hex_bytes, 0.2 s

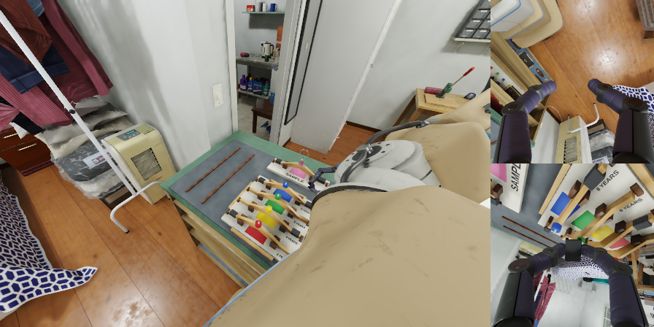R 255 477 393, -61 75 24, -9 24 -97, 14, tips 0 -14 145, 0 16 146. L -436 422 -29, 0 100 -1, -91 0 -42, 41, tips 0 29 146, 0 -29 146. Base. Head -48 43. Camera 649, 0 68 73, 100 0 0

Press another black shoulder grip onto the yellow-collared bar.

62A8679DA5A48569FEFFF800800800800800800800800800800800800AC3800800800800800800800800800800800
